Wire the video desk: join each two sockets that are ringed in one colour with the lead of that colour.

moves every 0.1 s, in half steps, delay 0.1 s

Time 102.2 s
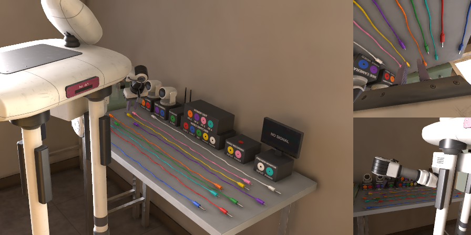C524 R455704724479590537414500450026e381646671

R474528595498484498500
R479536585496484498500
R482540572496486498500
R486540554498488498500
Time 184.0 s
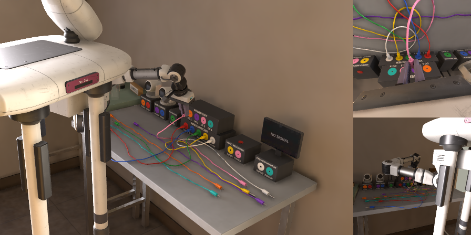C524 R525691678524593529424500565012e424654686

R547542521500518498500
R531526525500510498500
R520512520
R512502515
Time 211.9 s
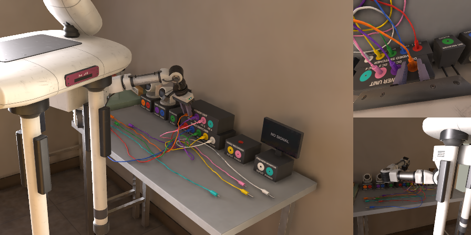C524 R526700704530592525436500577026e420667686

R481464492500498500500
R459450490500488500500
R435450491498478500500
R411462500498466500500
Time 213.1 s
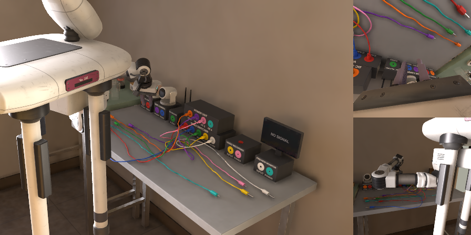C524 R473694714507592538401501515026e385666676

R391534536500454502500e437482459
R391532536500454500500e443488460
R392530538498454500500e454504463
R394530538498454500500e462514466
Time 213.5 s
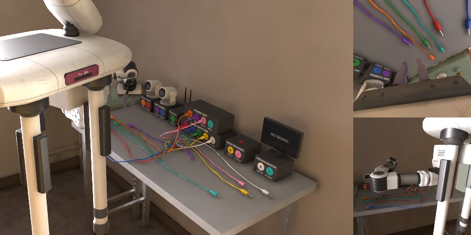C524 R449702722493592537402501480026e372664667

R395532536500454502500e466514470
R405542529500458502500e473522475
R420542527500462500500e482522480
R440542521500468500500e488520485
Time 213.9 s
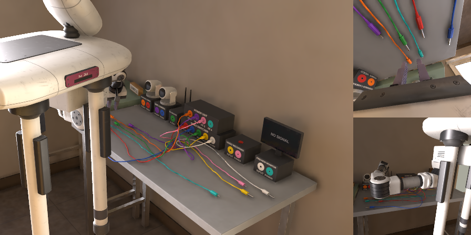C524 R428710730481593532414500449026e364668661

R455540513500474502500e495518491
R471532507500482500500e497516494
R483520506500488500500
R490510503
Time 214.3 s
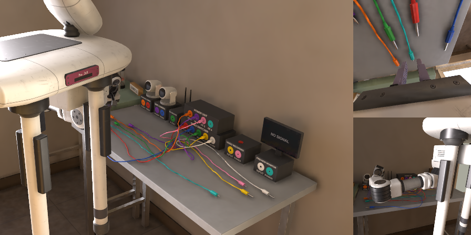C524 R419718732476593528424500435026e363672658

hold
hold
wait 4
R500508502
R502516504500502500500
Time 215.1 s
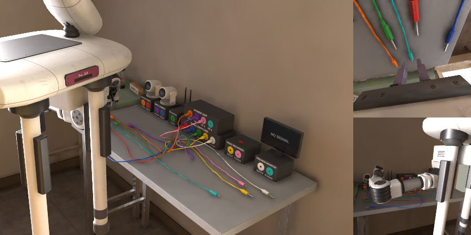C524 R418718732475593528425500434026e363672658

R502528504
R502536504502502500500
R500530504502502500500
R500518500
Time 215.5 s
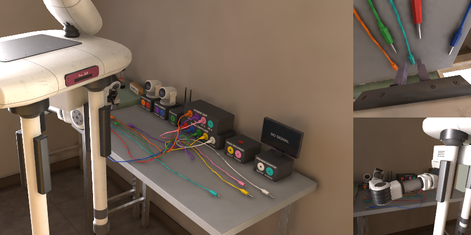C524 R418724733476593529424500435026e363676658

hold
R500502500
hold
R500500500500500500474
hold
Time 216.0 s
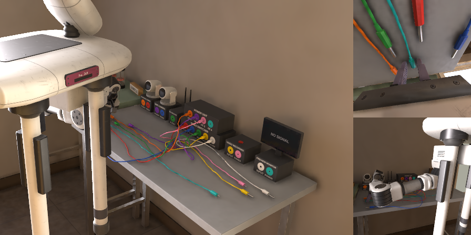C524 R418726733476592529424500435026e363677657

hold
hold
hold
hold
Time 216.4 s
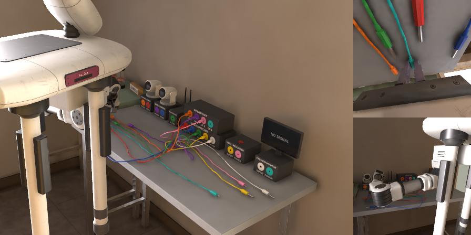C524 R418726733476592529424500435012e363677657

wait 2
R500482502500504500500
R504460504500510500500e496474502
R515440506500516500500e499462508
R530426515500522500500e510458517
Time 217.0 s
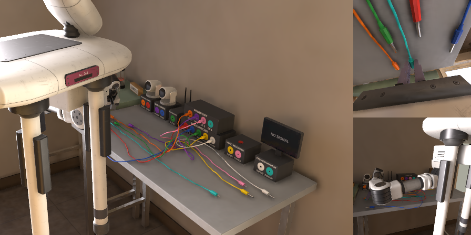C524 R419721734477592531421500439012e363674658

R551422525500526500500e526458531
R570424534500528500500e541456544
R581430539500528500500e552462549
R585432539500528500500e556460548
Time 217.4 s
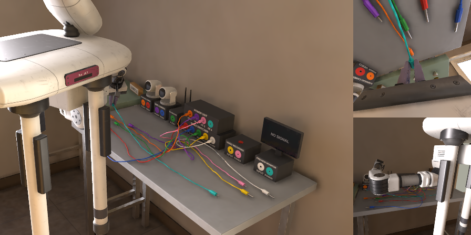C524 R431704740484593534410500456012e368665664

R588440530500530500500
R595444518502532500500
R597456489502532500500e545476527
R596472459500532500500e534482518
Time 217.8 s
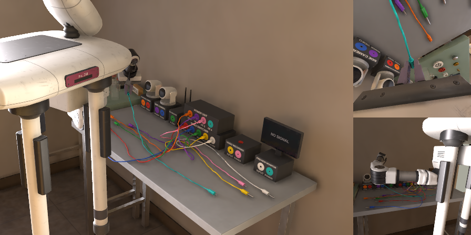C524 R451691745492592537403500477012e380658674

R589486436500530500500e524492513
R582496424500528500500e519502512
R580500419500526498500e521502512
R580506419498526498500e527502511
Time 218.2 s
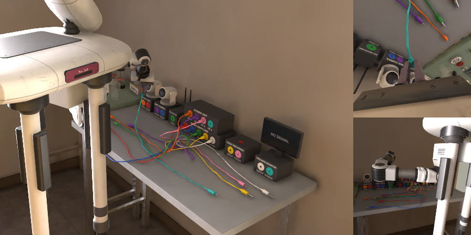C524 R470688731500592539400500500012e387655677

R580504419498528500500e534500514
R580500419500528500500e540498516
R579496417500528500500e544496517
R580498419500528500500e550498519
